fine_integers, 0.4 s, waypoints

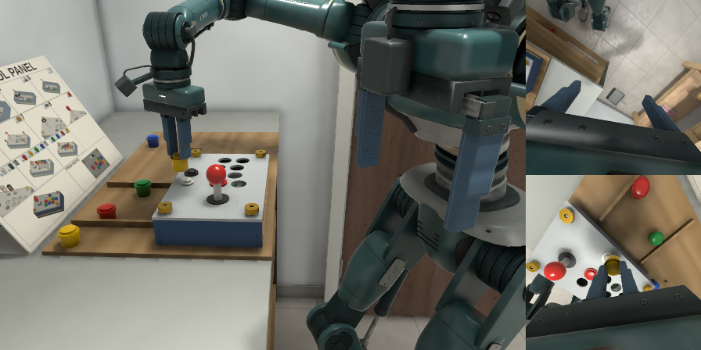R 471 -173 131, 1 0 -100, 58 -81 1, 23. L 335 290 256, 0 0 -100, 0 100 0, 110. Base. Camera 546 537 401, -29 -86 -42, -95 32 -1
47064,-17341,13100,29851,9625,101,2289,33493,28952,25556,-2,-31409,15,11000,0,0,0

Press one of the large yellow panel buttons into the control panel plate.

40548,-18063,12223,29103,11738,28,0,33486,28946,25569,-1,-31416,4,11000,3,1,0
